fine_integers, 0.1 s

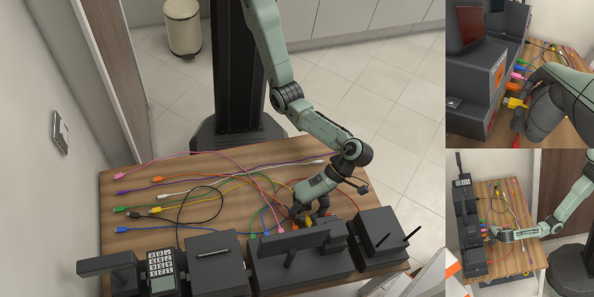R 730 103 21, 41 -6 -91, 0 -100 6, 3, tips 23 40 128, 26 71 131, 8 54 76, -13 52 67. Base. Camera 1149 -178 1108, -55 4 -84, 9 100 -2
73020,10290,2109,30123,178,6413,299,2259,4018,12818,2557,7069,13087,823,5385,7582,-1343,5193,6727,0,0,0

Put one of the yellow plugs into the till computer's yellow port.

73193,10263,2184,30165,-83,6140,0,2430,5342,12145,2726,5597,12264,826,5303,7651,-1341,5197,6719,-2,0,-1
